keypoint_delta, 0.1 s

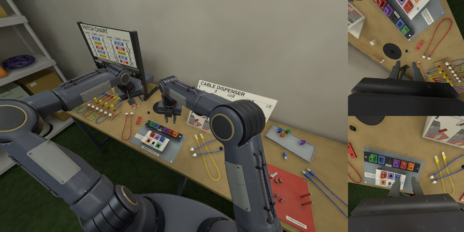R -16 525 454, 1 100 2, 99 -1 -17, 30. L -196 463 550, 9 91 40, -96 19 -22, 30. Base. Camera 691, 0 73 68, 100 0 0

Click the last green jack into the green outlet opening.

R501500500500500500500500500 L501500500500499500500500500 B502480492
